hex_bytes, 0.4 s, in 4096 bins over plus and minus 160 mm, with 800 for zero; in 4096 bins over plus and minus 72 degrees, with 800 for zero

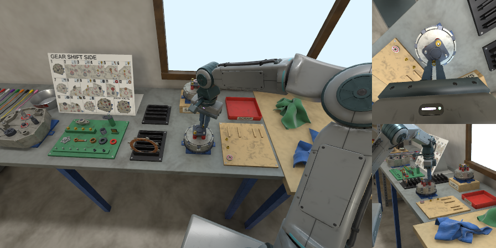R 75 500 478, 0 100 1, -85 0 53, 9. Base. Head 21 46. Camera 617, 0 72 69, 100 0 0

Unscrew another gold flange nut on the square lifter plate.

8027FE7FC804803541FFC800800800800800
